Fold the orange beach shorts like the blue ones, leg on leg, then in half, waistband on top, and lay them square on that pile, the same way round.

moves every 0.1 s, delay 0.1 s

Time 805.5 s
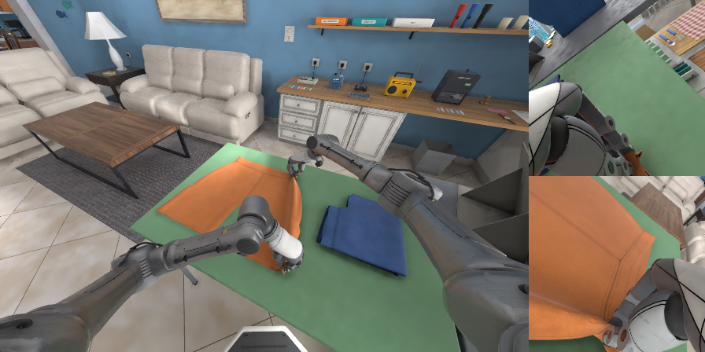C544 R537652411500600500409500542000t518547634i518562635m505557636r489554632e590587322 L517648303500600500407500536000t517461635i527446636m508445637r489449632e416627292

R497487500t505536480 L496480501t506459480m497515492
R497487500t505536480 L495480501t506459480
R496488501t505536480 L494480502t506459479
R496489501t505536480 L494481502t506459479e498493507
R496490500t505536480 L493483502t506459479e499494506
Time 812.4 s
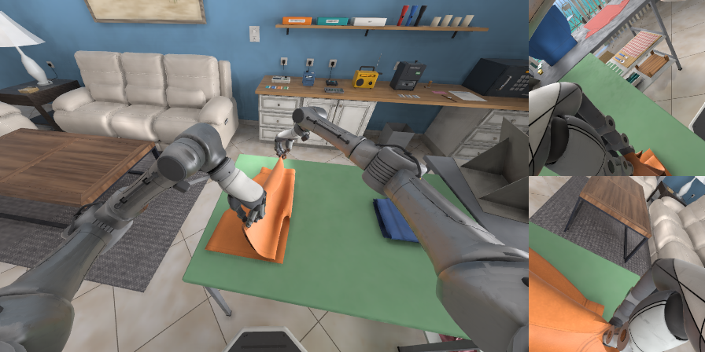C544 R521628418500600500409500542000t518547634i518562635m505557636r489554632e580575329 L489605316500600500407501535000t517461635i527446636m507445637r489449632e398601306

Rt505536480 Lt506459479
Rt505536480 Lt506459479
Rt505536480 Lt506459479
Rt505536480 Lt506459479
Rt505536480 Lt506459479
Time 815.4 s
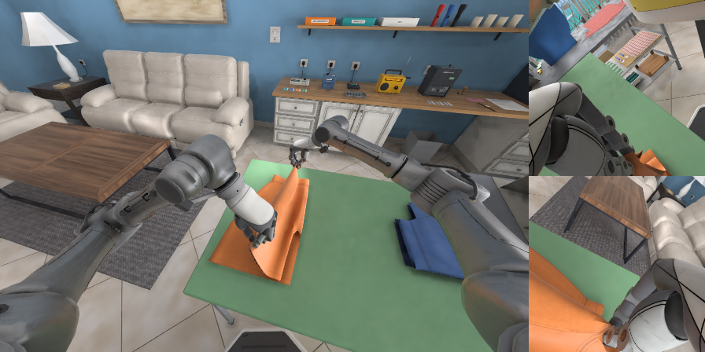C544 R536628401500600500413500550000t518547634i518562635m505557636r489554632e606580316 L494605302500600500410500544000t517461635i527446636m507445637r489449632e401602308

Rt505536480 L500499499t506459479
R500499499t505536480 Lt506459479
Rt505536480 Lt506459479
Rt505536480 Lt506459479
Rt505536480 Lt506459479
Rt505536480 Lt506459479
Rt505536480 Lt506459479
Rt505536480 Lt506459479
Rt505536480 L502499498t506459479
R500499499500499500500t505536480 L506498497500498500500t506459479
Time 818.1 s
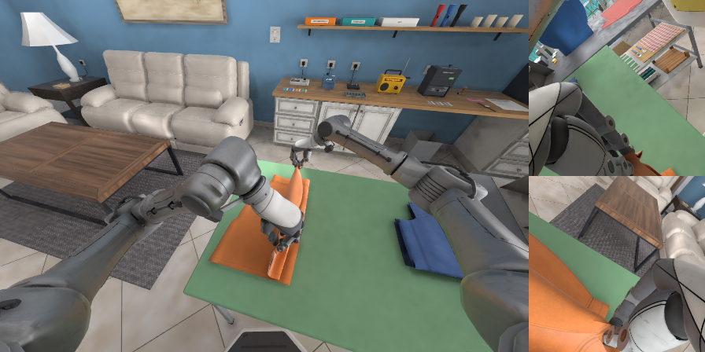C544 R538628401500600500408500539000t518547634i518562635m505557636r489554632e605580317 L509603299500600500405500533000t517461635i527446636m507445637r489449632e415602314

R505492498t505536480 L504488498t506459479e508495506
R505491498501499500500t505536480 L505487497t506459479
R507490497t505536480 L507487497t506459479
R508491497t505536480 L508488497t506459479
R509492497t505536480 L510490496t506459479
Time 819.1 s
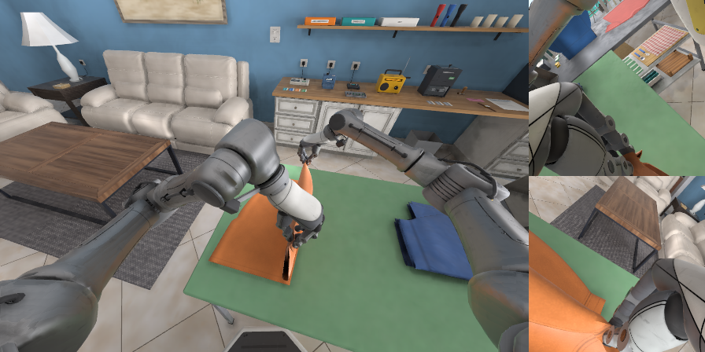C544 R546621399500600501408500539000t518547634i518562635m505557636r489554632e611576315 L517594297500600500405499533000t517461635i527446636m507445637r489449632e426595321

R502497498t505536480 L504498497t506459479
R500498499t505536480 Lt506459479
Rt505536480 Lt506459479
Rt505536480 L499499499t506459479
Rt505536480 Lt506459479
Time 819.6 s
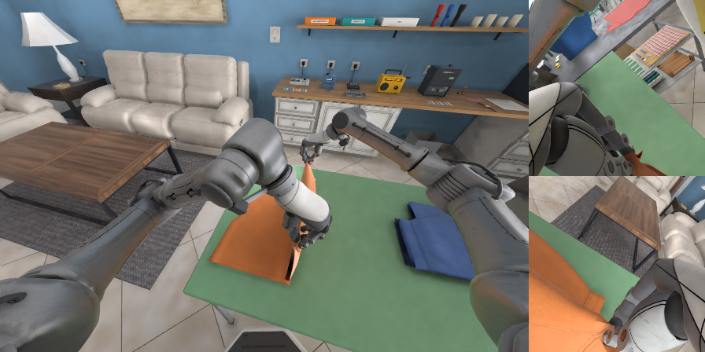C544 R547620399500600501408500539000t518547634i518562635m505557636r489554632e612576314 L520593296500600500405500533000t517461635i527446636m507445637r489449632e429594322

Rt505536480 Lt506459479
Rt505536480 Lt506459479
Rt505536480 Lt506459479
R498499498t505536480 Lt506459479
Rt505536480 Lt506459479
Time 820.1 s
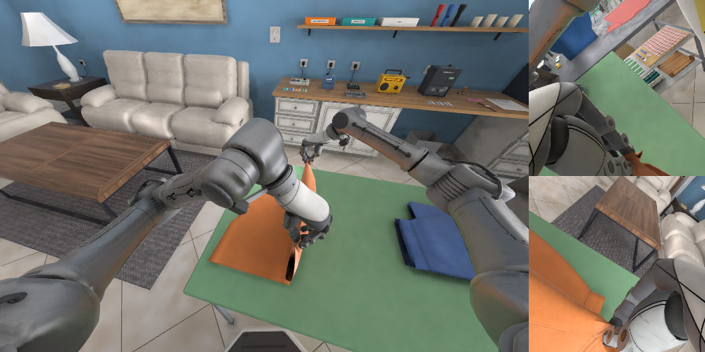C544 R547620399500600501408500539000t518547634i518562635m505557636r489554632e612576314 L520593296500600500405500533000t517461635i527446636m507445637r489449632e429594322

Rt505536480 Lt506459479
Rt505536480 Lt506459479
Rt505536480 Lt506459479
Rt505536480 Lt506459479
Rt505536480 Lt506459479
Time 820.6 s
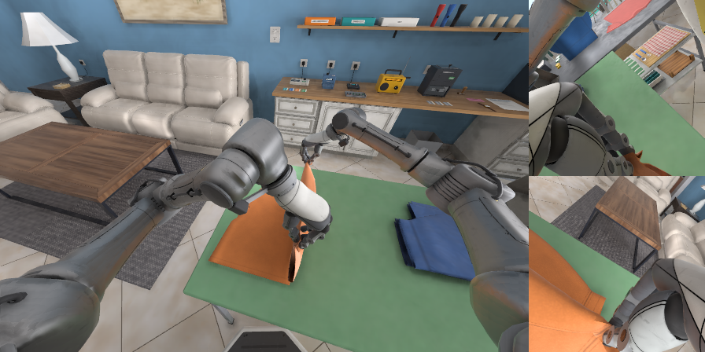C544 R547620399500600501408500539000t518547634i518562635m505557636r489554632e612576314 L520593296500600500405500533000t517461635i527446636m507445637r489449632e429594322

R499498499t505536480 Lt506459479
Rt505536480 Lt506459479
Rt505536480 Lt506459479
Rt505536480 Lt506459479
Rt505536480 Lt506459479
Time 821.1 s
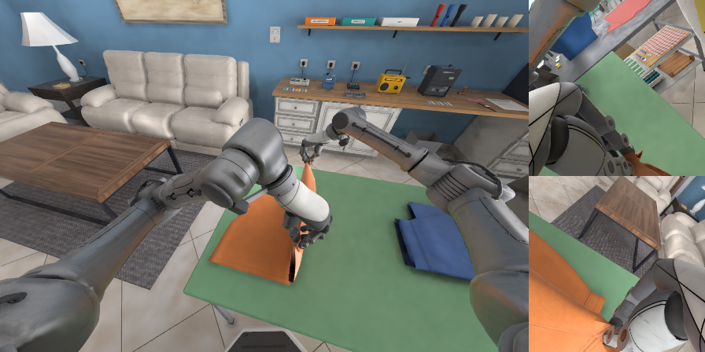C544 R547620399500600501408500539000t518547634i518562635m505557636r489554632e612576314 L520593296500600500405500533000t517461635i527446636m507445637r489449632e429594322

Rt505536480 Lt506459479
Rt505536480 Lt506459479
Rt505536480 Lt506459479
Rt505536480 Lt506459479
Rt505536480 Lt506459479
Rt505536480 Lt506459479
Rt505536480 Lt506459479
Rt505536480 Lt506459479
Rt505536480 Lt506459479
R498499499t505536480 L497501499t506459479
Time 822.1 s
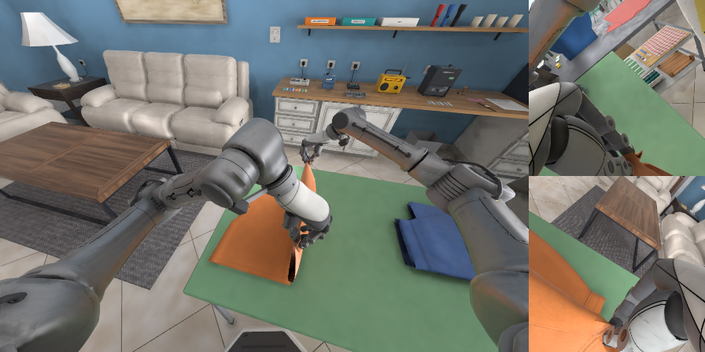C544 R547620399500600501408500539000t518547634i518562635m505557636r489554632e612576314 L520593296500600500405500533000t517461635i527446636m507445637r489449632e429594322

R497501500500500499500t505536480 L494503500500500499500t506459479
R495502500t505536480 L490506501499500498500t506459479
R493502500499500499500t505536480 L488507501t506459479
R493503501499500499500t505536480 L487508502499500498500t506459479e485513489
R493503501500500498500t505536480 L487509502t506459479e483515488
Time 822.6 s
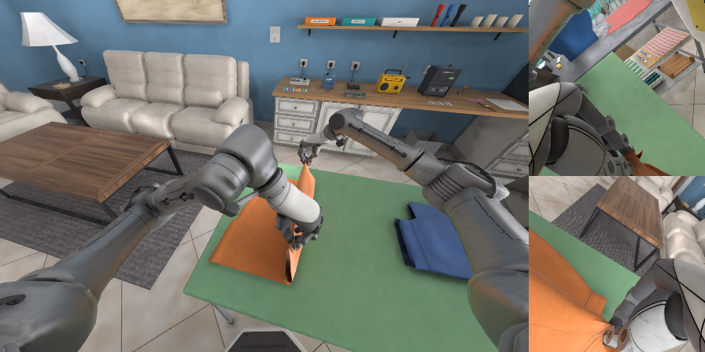C544 R545622399501600499408501539000t518547634i518562635m505557636r489554632e610576315 L516596297502600499405502533000t517461635i527446636m507445637r489449632e424597319

R493504501500501498500t505536480 L486510502499500498500t506459479
R492504501499501498500t505536480 L485510502499500498500t506459479
R491505501499500498500t505536480 L483511503499500498500t506459479
R491504501t505536480 L483512503500500497500t506459479e490529477
R491505501500500498500t505536480 L483512504500500497500t506459479e513553463
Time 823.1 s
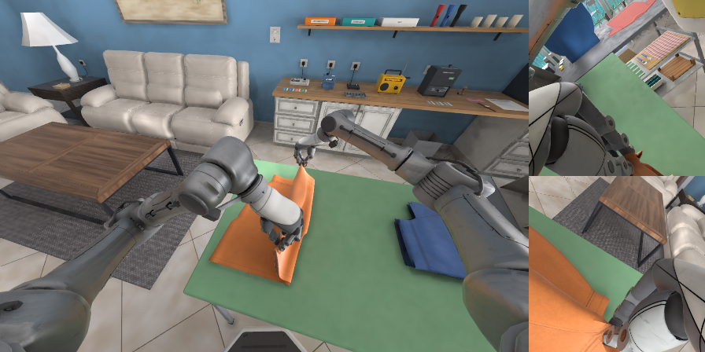C544 R542625401504600498408505539000t518547634i518562635m505557636r489554632e606577318 L509602299506600498406507532000t517461635i527446636m507445637r489449632e414605312

R491505501499500497500t505536480 L483513503499500497500t506459479e527560455
R490506501499500497500t505536480 L482514503498500497500t506459479e519546458
R490506501499500497500t505536480 L481515503499500497500t506459479e497526469
R489506502499500497500t505536480 L480515504499500497500t505459479e474508480
R489506502499500497500t505536480 L479516505499500497500t505459479e462499485
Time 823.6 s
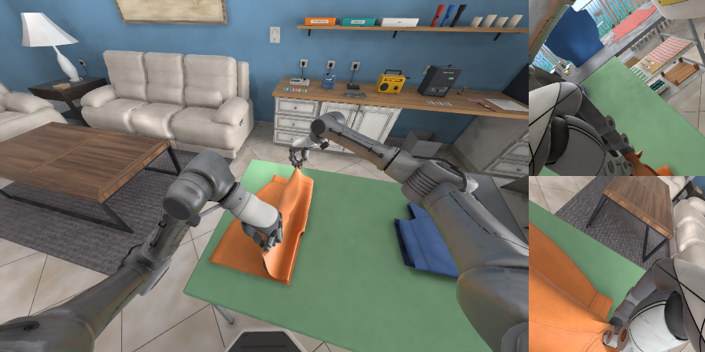C544 R537629402509600496408510539000t518547634i518562635m505557636r489554632e601578321 L500610302514599495406515532000t517460635i527445636m507445637r489449632e419628292

R489507502499500497500t505536480 L479516504499500497500t505459479e459496485
R490506501499500497500t505536480 L480515504499500496500t505459479e465498481
R491506501500500497500t505536480 L481515504499501496500t505459479e474502478
R491507501500500497500t505536480 L481516504498501496500t505459479e480505476
R491507501499500498500t505536480 L482517503498501495500t505459479e484506476
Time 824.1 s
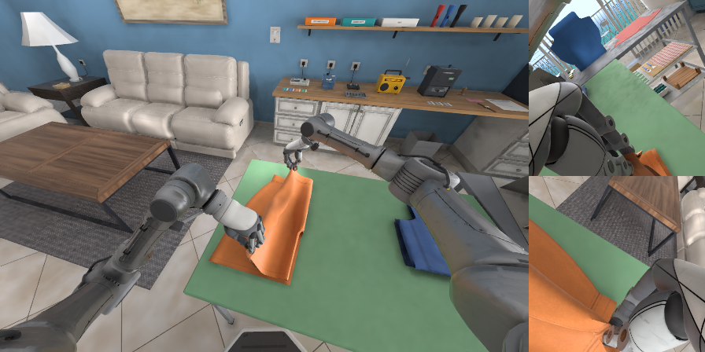C544 R532633403515599494409516539000t518547634i518562635m505557636r489554632e594578324 L490619304521598493408522532000t517460635i527445636m507445637r489449632e401628282

R490507501499500498500t505536480 L482516504498500495500t505459479
R491507501499500497500t505536480 L482516504499500496500t505459479
R492507501t505536480 L483515504499501497500t505459479
R493507501500500498500t505536480 L484515503499501497500t505460479
R493507501500500498500t505536480 L485516503498500496500t505460479
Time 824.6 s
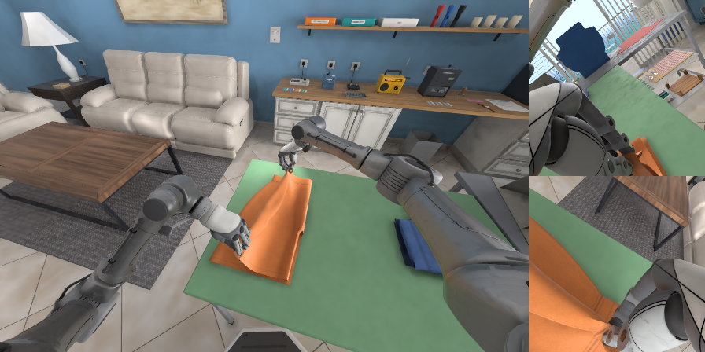C544 R528637404518598492410520538000t518547634i518562635m505557636r489554632e588579326 L481628307529595489411530533000t517460635i527445636m507445637r489449632e394630270

R494506501499500497500t505536480 L486515503498500496500t505460480
R494507500499500497500t505536480 L487514503499501496500t505460480
R495507500t505536480 L488514502499501496500t505460480
R496506500500500498500t505536480 L489514502499501497500t505460480
R496506500499500498500t505536480 L490512502499501497500t505460480e500504492
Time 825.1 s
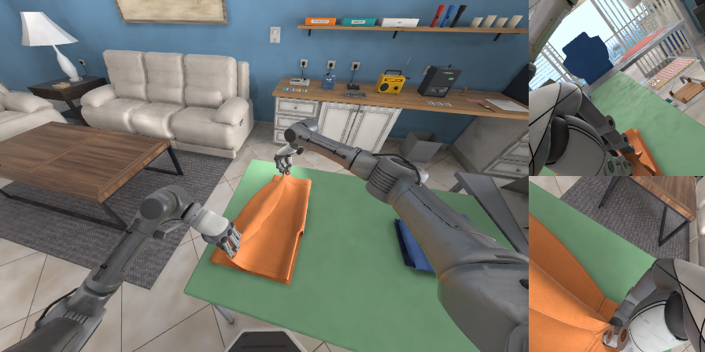C544 R525642405523597491411524538000t518547634i518562635m505557636r489554632e582580327 L474636308536592486414539532000t517460635i527445636m507445637r489449632e390632261

R496505500t505536480 L491511502499500497500t505460480
R497505500500500499500t505536480 L492510501499500498500t505460480
R497504500500500498500t505536480 L493509501499500498500t505460480
Rt505536480 L495507500t505460480
R500500499t505536480 Lt505460480
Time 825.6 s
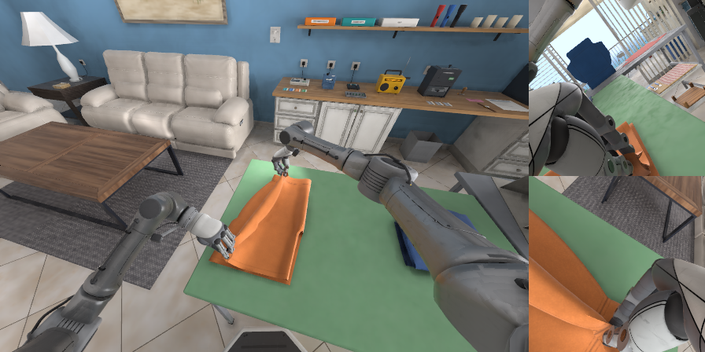C544 R523645406526596489412528538000t518547634i518562635m505557636r489554632e577580328 L469642310541590485416544532000t517460635i527445636m507445637r489449632e389633257

Rt505536480 L500499499500501500500t505460480
Rt505536480 Lt505460480
Rt505536480 Lt505460480
Rt505536480 Lt505460480
Rt505536480 Lt505460480
Rt505536480 Lt505460480
Rt505536480 Lt505460480
Rt505536480 Lt505460480
Rt505536480 Lt505460480
Rt505536480 Lt505460480
Rt505536480 Lt505460480
R500500499499500499500t505536480 L499502499499500499500t505460480
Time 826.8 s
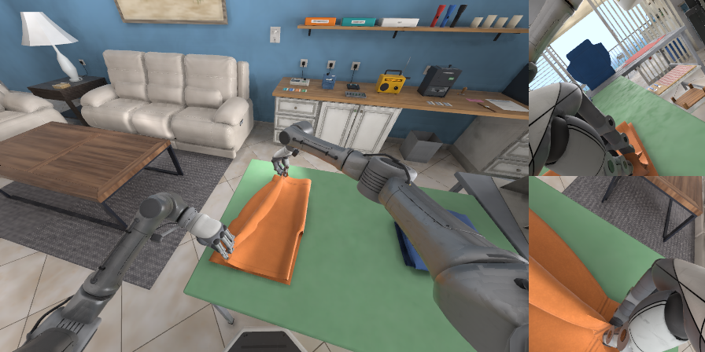C544 R523645406526596489412528538000t518547634i518562635m505557636r489554632e576580328 L469642310541590484416544533000t517460635i527445636m507445637r489449632e389633257

R498502499499500498500t505536480 L497505499499500497500t505460480
R495504499499500497500t505536480 L494507500498500495500t505460480
R494505499498500495500t505536480 L492509500498500494500t505460480
R494506500498500494500t505536480 L492510501498500494500t505460480
R493506500498500495500t505536480 L492510500498501494500t505460480
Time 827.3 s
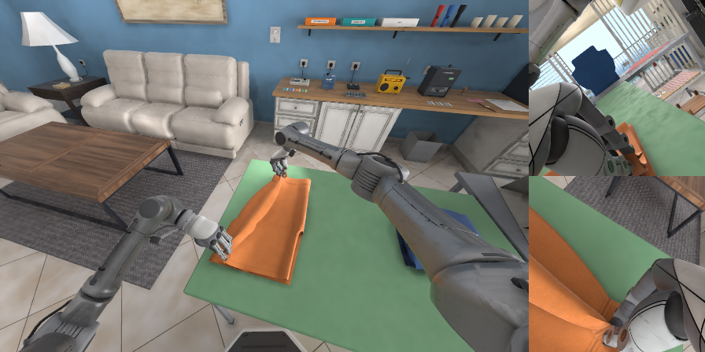C544 R521647406530594487413533537000t518547634i518562635m505557636r489554632e571580330 L467645310547587482419550531000t517460635i527445636m507445638r489449632e389634254

R494504500498500496500t505536480 L493509500498501494500t505460480
R496503499499500496500t505536480 L495508500498501495500t505460480
R498502498499500497500t505536480 L497505500t505460480
Rt505536480 L499501500499500499500t505460480
Rt505536480 L501499499t505460480
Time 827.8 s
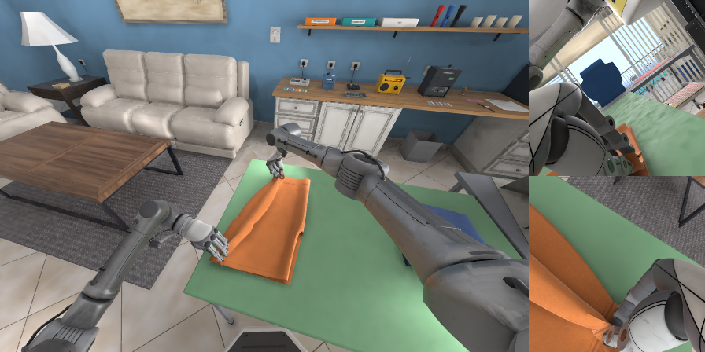C544 R519650406537591484416541536000t518547634i518562635m505557636r489554632e560579331 L464650310554581478425559530000t517459635i527445636m507445638r489449632e390635252

Rt505536480 Lt505460480
Rt505536480 Lt505460480
Rt505536480 Lt505460480
Rt504534481i503480491m501490494r500501500 L500499499t505462481i492523489m498514491r500499500
R500498499t501515492i504490496m501503499r500510501 L499499499t501481492i496507497m499500497r499488501
R499497499t496484500i504512501m501521501r500522501 L499498500t497511499i499483501m499479499r500476501
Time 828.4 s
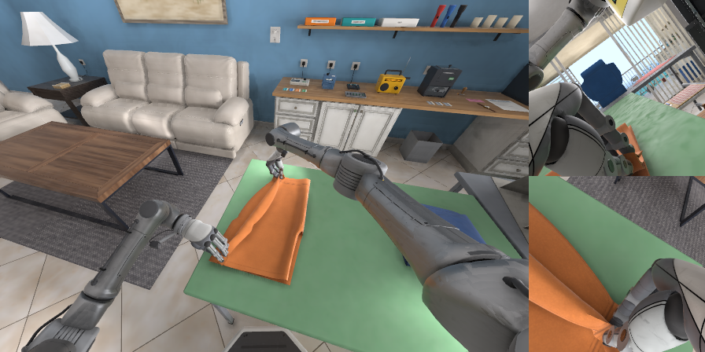C544 R519650406537591483416541536000t518547634i519562635m505557636r489554632e560579331 L464650310555581478425559530000t517459635i527444636m508444638r489448632e390635252

R498497499t495467500i503523500m500526501r500532500 L499497500t496527500i500469500m499470499r500467500
R498498498t494462500i502528500m500522499r500524499 L498497500t495533500i500469498m499475498r500477499
R499498498t496476500i502518500m500515499 L498498500t497522500i499480498m499484499
R499498499t499492500i501506500r500505499 L498498500t499507499i499493499m499494499r500494499
R499497499 L499497500i499499500
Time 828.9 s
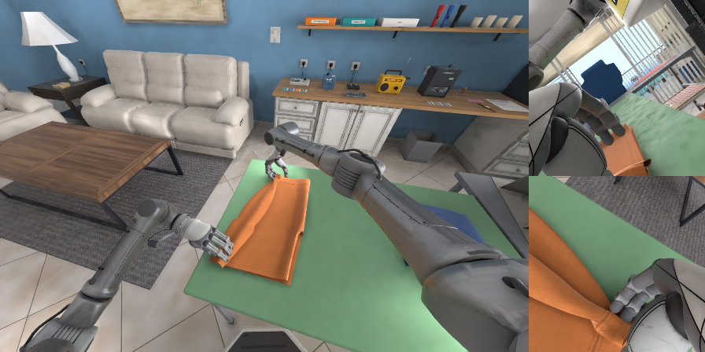C544 R517649407537591483416541536058t512513634i525589635m506585635r489587632e559578331 L463649311555581478425559530058t512487634i526412635m507414635r488415632e389634252

R498497498m500501500 L499497500t500499500
R499497498 L498498500
R499498499 L498498500
R499497499501500500500 L499498500
R499497498 L499497499
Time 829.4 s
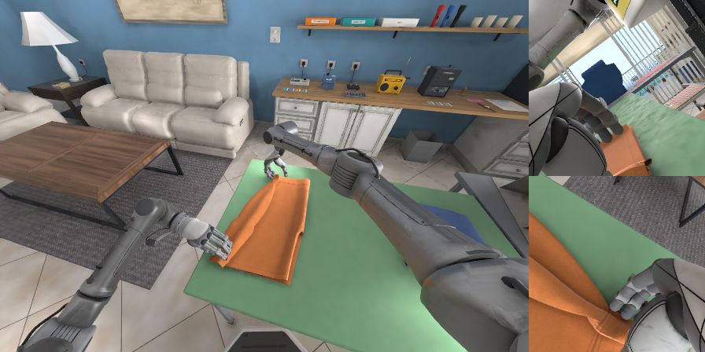C544 R516648407537591483416541536060t512513634i525589635m506589635r489589631e557578331 L461648311555581478425559530060t512487634i525411635m506411635r489411631e389634252

R499498498 L499497499
R499498499 L499498499
R498497499 L498498500
R498497498 L498498500
R499497498 L499497500
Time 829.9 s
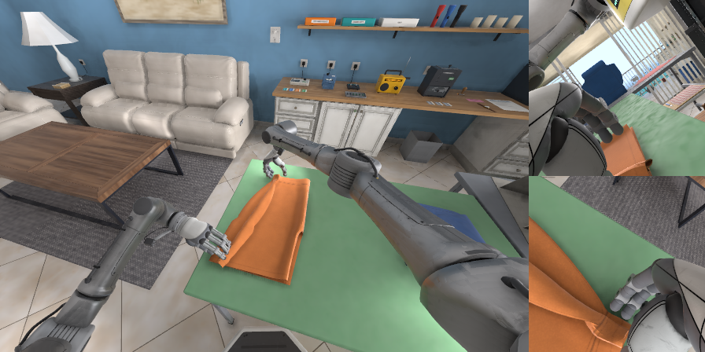C544 R515648408538591484416541536060t512513634i525589635m506589635r489589631e556577331 L460647311555581478425559530060t512487634i525411635m506411635r489411631e388633253

R499497499 L499497500
L499498500
R498498498 L499498500500500501500
R499498498 L499498499
R499497498 L499498499
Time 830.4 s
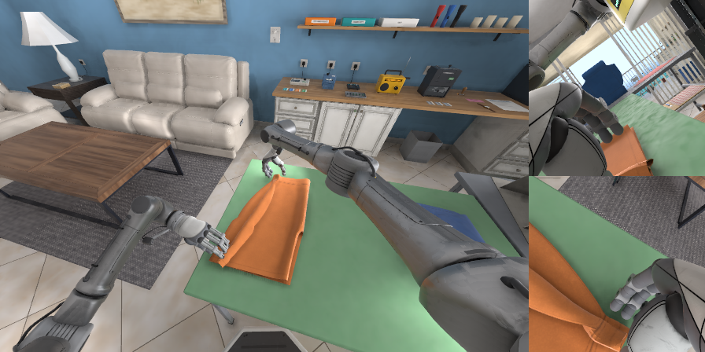C544 R514647408538591484416541536060t512513634i525589635m506589635r489589631e554577331 L459646312555581478425559530060t512487634i525411635m506411635r489411631e387633253

L499498499
hold
hold
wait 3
R502499497 L502499500
hold
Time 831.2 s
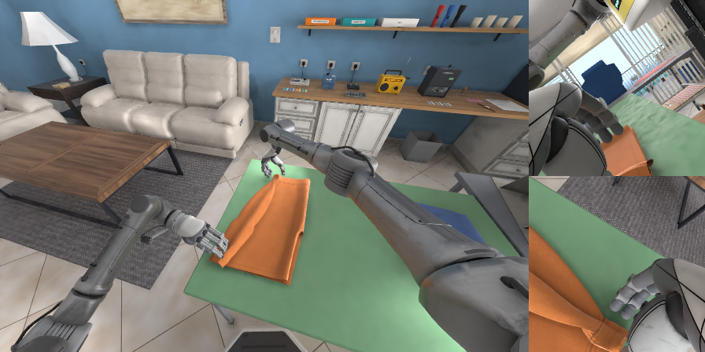C544 R513647408538591484416541536060t512513634i525589635m506589635r489589631e554576331 L458646312554581478425559530060t512487634i525411635m506411635r489411631e387632253

hold
hold
R501496495501500503500 L504496501502500503500
R500493491502500505500 L507493503503501506500
R501491488503501507500e535504498 L510491505504501508500
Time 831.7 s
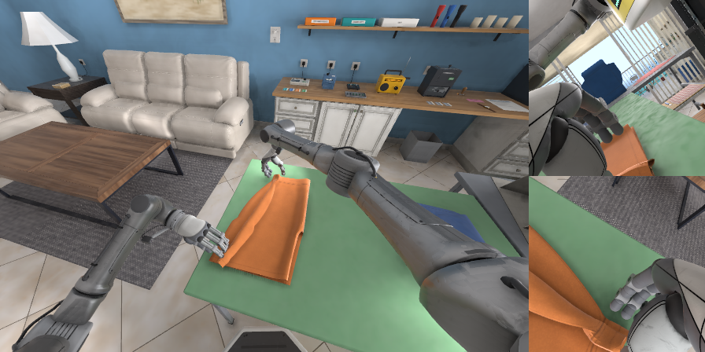C544 R513646407536592485416539536060t512513634i525589635m506589635r489589631e557577331 L459646313553582479424557530060t512487634i525411635m506411635r489411631e387632254

R500490486503501508500 L511490507504501509500
R500490484503501509500 L512490508505501510500
R499491483504501509500 L513490509506501511500
R499492482504501510500 L515491509506501512500
R499493481504501511500 L516492509506501513500
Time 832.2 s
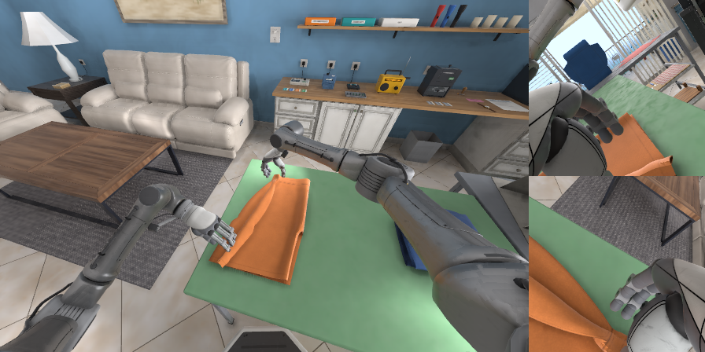C544 R512642401523597491412525540060t512513634i525589635m506589635r489589631e577581328 L464642317537591484416540536060t512487634i525411635m506411635r489411631e387629264

R499495480504501512500 L517493510506501514500
R499496480504501512500 L518495510507501514500
R498499477505501512500 L520497511507501514500e517494529
R497501475505501512500 L521499511507501514500
R497503473505501512500 L523501511508502514500
